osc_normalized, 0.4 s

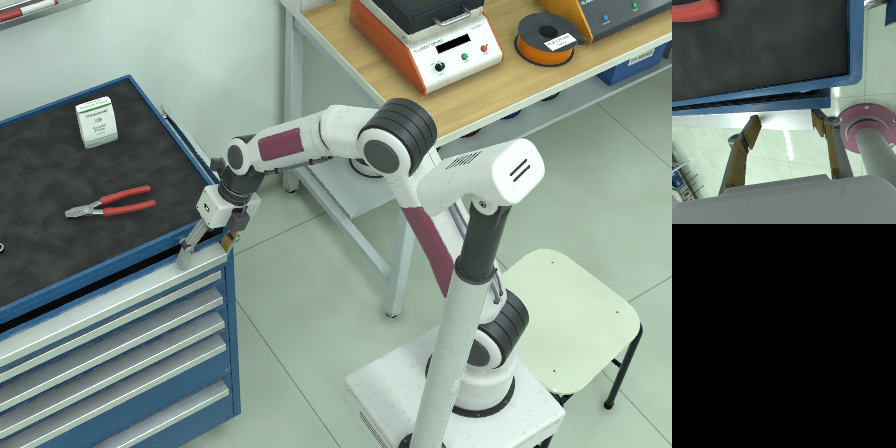R 493 301 77, 10 36 -93, 3 -93 -36, 82. Camera -553 776 1560, 51 -39 -77, -55 -83 5

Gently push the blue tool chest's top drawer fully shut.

[0.126, -0.007, 0.001, 0.000, -0.019, -0.006, -0.11]
